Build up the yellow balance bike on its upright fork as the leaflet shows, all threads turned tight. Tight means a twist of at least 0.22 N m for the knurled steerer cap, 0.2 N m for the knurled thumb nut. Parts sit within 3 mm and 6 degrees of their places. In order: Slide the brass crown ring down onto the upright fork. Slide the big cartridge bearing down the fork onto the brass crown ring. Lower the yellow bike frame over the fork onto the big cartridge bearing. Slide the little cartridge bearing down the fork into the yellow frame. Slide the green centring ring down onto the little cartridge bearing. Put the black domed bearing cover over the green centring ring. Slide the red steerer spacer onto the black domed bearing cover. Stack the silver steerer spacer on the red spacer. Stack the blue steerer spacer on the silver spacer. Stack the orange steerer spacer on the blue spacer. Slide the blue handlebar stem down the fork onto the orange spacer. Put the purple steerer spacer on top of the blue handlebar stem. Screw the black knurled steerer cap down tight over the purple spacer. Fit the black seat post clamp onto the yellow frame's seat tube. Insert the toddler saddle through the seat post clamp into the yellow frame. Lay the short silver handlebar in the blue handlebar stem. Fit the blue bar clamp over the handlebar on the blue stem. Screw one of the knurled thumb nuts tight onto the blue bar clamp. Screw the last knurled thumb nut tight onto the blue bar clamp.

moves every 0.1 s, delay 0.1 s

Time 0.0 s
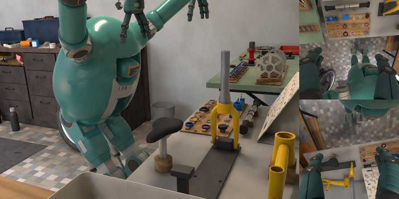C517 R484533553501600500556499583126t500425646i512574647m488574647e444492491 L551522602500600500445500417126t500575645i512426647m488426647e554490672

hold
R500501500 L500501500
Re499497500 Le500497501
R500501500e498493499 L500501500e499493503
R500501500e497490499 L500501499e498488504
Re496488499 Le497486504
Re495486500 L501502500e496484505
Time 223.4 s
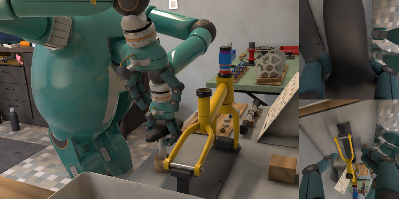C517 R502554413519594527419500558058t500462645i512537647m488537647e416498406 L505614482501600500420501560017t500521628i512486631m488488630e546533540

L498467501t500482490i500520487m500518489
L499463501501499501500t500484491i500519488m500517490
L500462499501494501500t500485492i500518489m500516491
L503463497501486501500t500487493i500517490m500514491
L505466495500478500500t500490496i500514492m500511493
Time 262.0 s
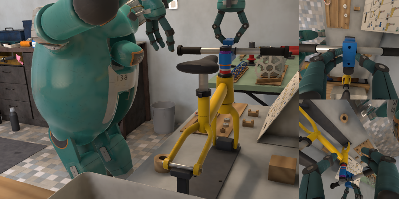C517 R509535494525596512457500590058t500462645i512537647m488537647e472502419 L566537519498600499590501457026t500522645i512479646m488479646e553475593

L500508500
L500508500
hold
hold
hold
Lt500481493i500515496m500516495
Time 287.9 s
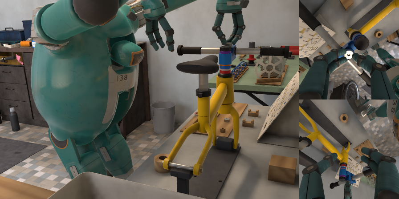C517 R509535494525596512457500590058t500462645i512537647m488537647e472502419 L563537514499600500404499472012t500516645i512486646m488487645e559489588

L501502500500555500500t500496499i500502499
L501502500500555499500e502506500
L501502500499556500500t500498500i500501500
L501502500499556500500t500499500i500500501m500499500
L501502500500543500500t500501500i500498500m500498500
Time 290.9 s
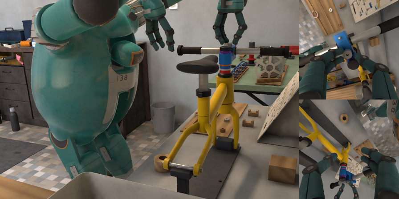C517 R509535493525596512457500590058t500462645i512537647m488537647e472502419 L564537513500600500570500428026t500522645i512479646m488479646e556481588

L500500501501444500500
L500500501501444500500
L500501501500445501500
L500501501500445500500e494489501
L499501501501445500500
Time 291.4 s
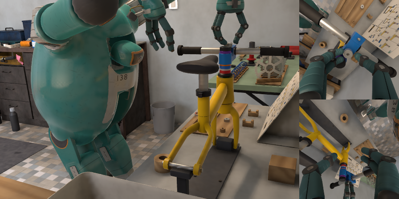C517 R509535493525596512457500590058t500462645i512537647m488537647e472502419 L565537514500600500597500525026t500522645i512479646m488479646e554476588

L499501501501445500500t500497500i500503500m500503500
L499501500500445500500t500491500i500509500m500504500
L499502500500448500500t500496500i500504500m500504500
L499501500500468500500t500496500i500500501m500504500e496492498
Lt500502500i500498500m500504500
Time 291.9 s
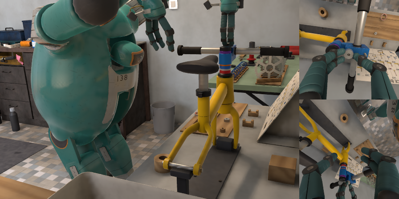C517 R509535494525596512457500590058t500462645i512537647m488537647e472502419 L564538514500600500530500596018t500518646i512483647m488483646e550471587

Lm500504500
L500501500500500501500t500496499i500503499m500501500
Lt500490497i500507498m500503498
Li500507498
L500500500500502500500m500504498
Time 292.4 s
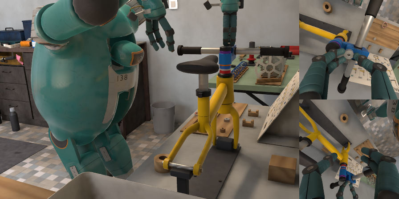C517 R509535493525596512457500590058t500462645i512537647m488537647e472502419 L564538514499600500520500598017t500518645i512483646m488485646e550470587

L500500499500513500500t500491497i500507498m500505498
L500500499500527500500m500506498
L501500499499540500500t500490496i500508497
L501500499499550500500t500489495i500509497m500507498
L501500499499555499500t500488495e505509502
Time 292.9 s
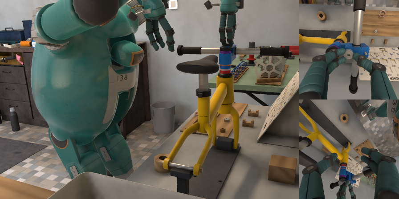C517 R509535494525596512457500590058t500462645i512537647m488537647e472502419 L564538514499600500554500584016t500517645i512483646m488486646e551472587

L501500499499555499500
L501500499500555500500t500488495i500511496m500508497
L501501499500555500500t500490496m500507497
L501501499500556500500t500494498i500507498m500504499e504508501
L501501499499555500500t500497500i500505499m500501500
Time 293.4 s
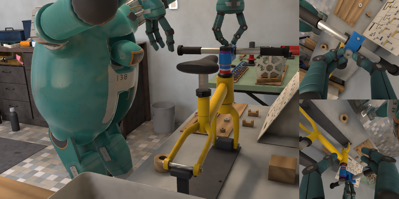C517 R509535494525596512457500590058t500462645i512537647m488537647e471502419 L564538514499600500600501496014t500515644i512483646m488486646e555478588

L501501499499555500500
L501501500499555499500
L501501500500555499500e503507501
L501501500500556499500i500507498m500503499
L501501500500555500500
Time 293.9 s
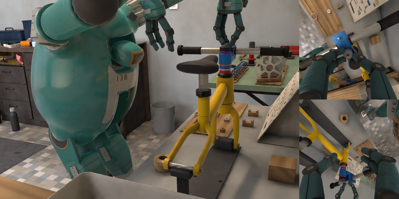C517 R509535494525596512457500590058t500462645i512537647m488537647e472502419 L564538513499600500547500412016t500516645i512482647m488485646e557482588

L501501500500555500500e503507500
L501502500499555500500t500497498
L501501500499555499500
L502501500499555499500e502506500
L501501500500556500500
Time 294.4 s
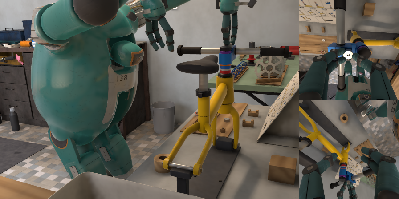C517 R509535494525596512457500590058t500462645i512537647m488537647e472502419 L563538514499600500447500415015t500516645i512483647m488485646e559487588

L501501499500556500500i500504499
L500503500500556500500t500496499i500501499
L500502501499555500500m500502500e503508501
L501502501499555500500
L501502501500555500500
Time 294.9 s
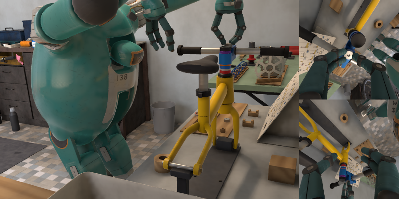C517 R509535494525596512457500590058t500462645i512537647m488537647e472502419 L563538514500600500400500493013t500516645i512486646m488486646e560491588

L501502501500556499500t500497499m500501500e501504501
L502503501500556499500t500499500
L502502501500551500500t500501500i500499500m500499500
L501502500500531500500t500502500i500497500m500497500
L501503500500512500500t500504500i500496500m500496500
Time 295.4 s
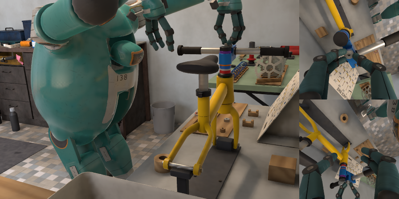C517 R509535494525596512457500590058t500462645i512537647m488537647e472502419 L563538514500600500443500582013t500517645i512486645m488486646e561494587

Li500496500m500496500
L500501500m500497500
L500500500500497500500t500501500
L500500499500487500500
L499499499500474500500t500501500i500499501m500498500
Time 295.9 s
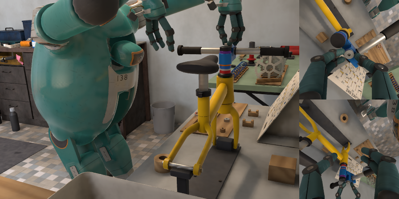C517 R509535494525596512457500590058t500462645i512537647m488537647e472502419 L564538514500600500458500591022t500521645i512482645m488482646e561495587

L499499499500460500500i500498501
L499499500500449500500e497490502
L499499500500445501500
L500498499500445501500t500501500m500499500
L500500499501445500500m500499501
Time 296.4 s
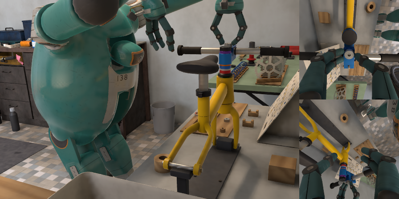C517 R509535494525596512457500590058t500462645i512537647m488537647e472502419 L563538514500600500407500536025t500522645i512480646m488480646e560491588

L500500499501445500500
L500500499500445500500i500499500e497491500
L501500499500445500500
L501500499500444500500
L501500499500445501500
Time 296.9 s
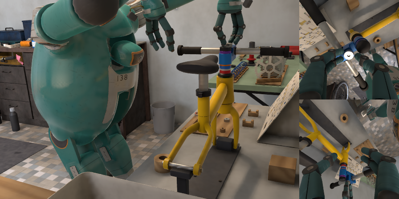C517 R509535494525596512457500590058t500462645i512537647m488537647e472502419 L564538513500600500422500437026t500522645i512479646m488479647e559487588

L501500500501445501500e496490500
L501500500501445500500
L501500500500445500500
L501501501500445500500
L501500501501445500500
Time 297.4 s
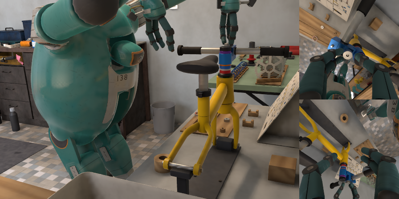C517 R509535493525596512457500590058t500462645i512537647m488537647e472502419 L564538513500600500514500401026t500522645i512479646m488479647e557483588

L500500500501444500500
L500500500500445500500e495489500
L500500501500445500500
L500500501501445500500
L500500501500445501500
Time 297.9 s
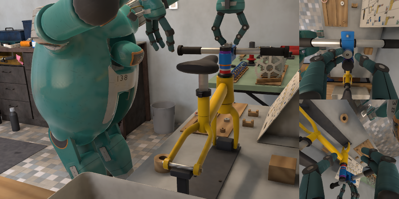C517 R509535493525596512457500590058t500462645i512537647m488537647e472502419 L564538514500600500593500463026t500522645i512479646m488479647e555479588

L500500501500445501500
L500501501501445500500e494489499
L499501500501445500500
L499502500501444500500t500497501i500503501m500504500
L500502500500444500500t500491501i500504501m500505500
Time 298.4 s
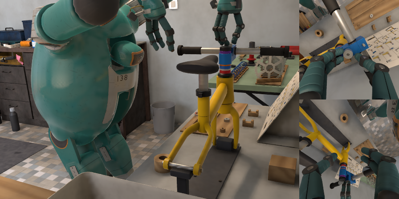C517 R509535494525596512457500590058t500462645i512537647m488537647e472502419 L564538514500600500579500561026t500522645i512479646m488479647e552474588

L500501501500448500500t500496500i500504500m500505500
L499500501500468500500t500497500i500506500m500505500
L499500500500489500500t500496498i500503499m500502499
Lt500490497i500506498m500505498
L500501500t500488495i500507497m500507497
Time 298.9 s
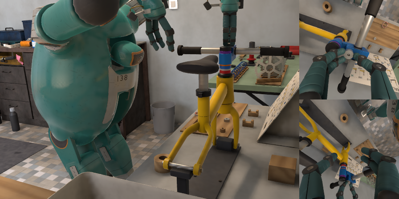C517 R509535494525596512457500590058t500462645i512537647m488537647e472502419 L564538514500600500520500598018t500518646i512483647m488484647e550470587

hold
Lt500489496i500508497
L500500499500507500500e499498499
L500500499500520500500t500489496i500509497
L500500499500535500500i500508497
L501500499500549500500i500509497
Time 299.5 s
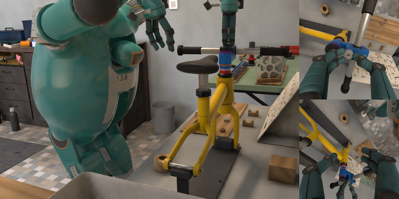C517 R509535494525596512457500590058t500462645i512537647m488537647e472502419 L564538514500600500534500594016t500517645i512483647m488485646e550470587

L501500499499556500500t500487495i500510496m500508497
L501500499499557500500t500489496i500509497m500507498
L500500499500557500500t500488495i500510496m500508497e504507499
L500500499500559500500t500490497i500509497m500506498
L500500499499558500500
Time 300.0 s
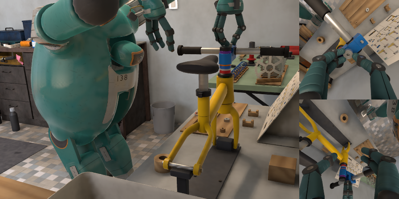C517 R509535494525596512457500590058t500462645i512537647m488537647e472502419 L564538514499600500598500522015t500516645i512482647m488485646e554476588

L501500500499558500500t500490496m500507497
L501500500499559499500m500507498
L500500500500558499500t500489496i500511497m500508497e503507500
L501500500500558500500t500488496i500512496m500510497
L501500500500559500500t500487495i500513496m500511496
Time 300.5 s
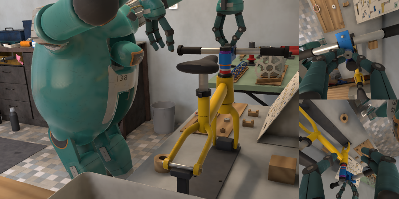C517 R509535493525596512457500590058t500462645i512537647m488537647e472502419 L564538513500600500564500423015t500515645i512482647m488484646e556482588

L501501501499558500500i500513495e503507502
L501501500499558499500
L502501500500559499500
L502501500500558499500
L502501500499558500500
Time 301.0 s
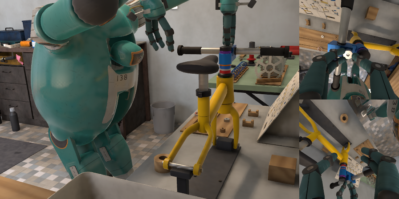C517 R509535494525596512457500590058t500462645i512537647m488537647e472502419 L563538513500600500460500409014t500515645i512483647m488485646e558486588

L502501500499558500500e502506501
L502501500500558499500
L502501500500558499500
L501501499500545500500
L501501499500522500500
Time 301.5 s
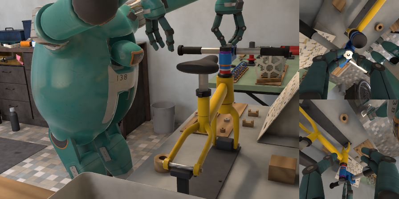C517 R509535494525596512457500590058t500462645i512537647m488537647e472502419 L563538514500600500400500494014t500516646i512484646m488486646e560490588

hold
Lt500490496i500506498m500504498
Lt500495498i500502500m500501500
L500500500
hold
Lt500494498
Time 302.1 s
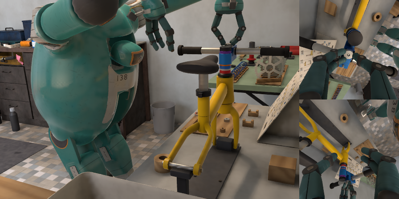C517 R509535494525596512457500590058t500462645i512537647m488537647e472502419 L563538514500600500401500513014t500517646i512484646m488486646e560491588

Li500503499m500502499
L500500500
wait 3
Lt500496499
L501502499t500499500i500501500m500501500
Lt500501500i500499500m500499500
L501502499t500503500i500497500m500497500
Lt500504500i500496500m500496500
Lt500505500i500495500m500494500
Lt500505500i500497500m500494501
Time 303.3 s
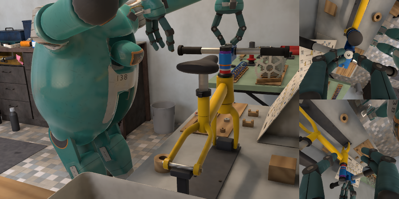C517 R509535494525596512457500590058t500462645i512537647m488537647e472502419 L563538514500600500401500513018t500518646i512482646m488484646e560491587

hold
Lt500501500
L499500501
hold
hold
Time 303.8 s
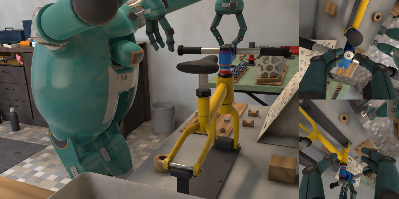C517 R509535494525596512457500590058t500462645i512537647m488537647e472502419 L563538514500600500401500513027t500523646i512479647m488479647e560491588

Lt500499500i500501500m500501500
Lt500494500i500505500m500505500
hold
L500501500t500494500i500505500m500505500
Lt500499500i500505500m500505500
Lt500498500i500501500m500501500
Lt500484493i500511496m500511496
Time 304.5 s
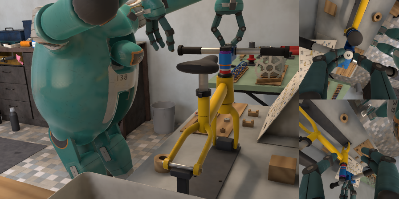C517 R509535494525596512457500590058t500462645i512537647m488537647e472502419 L563538514500600500401500513018t500518646i512483647m488484647e560491588

Lt500471485i500521491m500520491
Lt500465478i500528486m500527486
hold
Lt500474484i500525488m500524488
Lt500473483i500525487m500525487
hold
Li500526487
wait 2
L500503500500514500500
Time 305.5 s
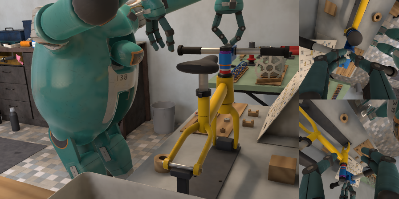C517 R509535494525596512457500590058t500462645i512537647m488537647e472502419 L563538514500600500401500513006t500509643i512486646m488486646e560491588

L500503501500527500500
L500502501500532500500
L500502501500531500500
L500502501500520500500
L500502500500508500500
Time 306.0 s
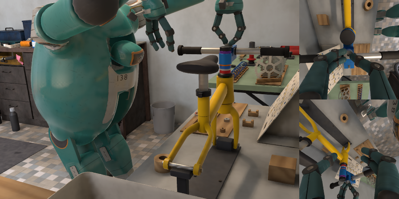C517 R509535493525596512457500590058t500462645i512537647m488537647e472502419 L563538514500600500417500555006t500509642i512486646m488486646e561493588

hold
hold
L500502500500510500500
L500502501500518500500
L500502501500514500500
